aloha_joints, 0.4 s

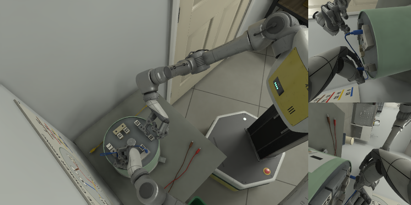R joints 38 20 -16 102 88 -78 -113, 652 11 944, 56 69 -45, -77 63 1, 13, tips 16 30 122, 18 71 124, 7 47 80, -11 44 71. L joints 70 46 -88 73 2 22 10, 808 56 930, 79 -37 -50, 38 92 -7, 0, tips 18 -40 121, 23 -61 123, 7 -49 67, -11 -47 60. Torso joints 680. Base. Camera 682 291 1820, -7 -44 -90, -98 21 -2
[1.226, 0.797, -1.529, 1.267, 0.033, 0.385, 0.174, 0.00, 0.018, -0.040, 0.121, 0.023, -0.061, 0.123, 0.007, -0.049, 0.067, -0.011, -0.047, 0.060, 0.663, 0.351, -0.273, 1.787, 1.531, -1.354, -1.970, 0.13, 0.016, 0.030, 0.122, 0.018, 0.071, 0.124, 0.007, 0.047, 0.080, -0.011, 0.044, 0.071, 0.680, 0.000, 0.000, 0.000]

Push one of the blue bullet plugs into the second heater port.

[1.221, 0.795, -1.528, 1.265, 0.033, 0.385, 0.171, 0.00, 0.019, -0.056, 0.115, 0.022, -0.045, 0.114, 0.007, -0.048, 0.068, -0.011, -0.047, 0.061, 0.664, 0.350, -0.273, 1.784, 1.531, -1.354, -1.971, 0.12, 0.016, 0.030, 0.122, 0.017, 0.071, 0.124, 0.007, 0.047, 0.080, -0.011, 0.043, 0.071, 0.680, 0.000, 0.000, 0.000]
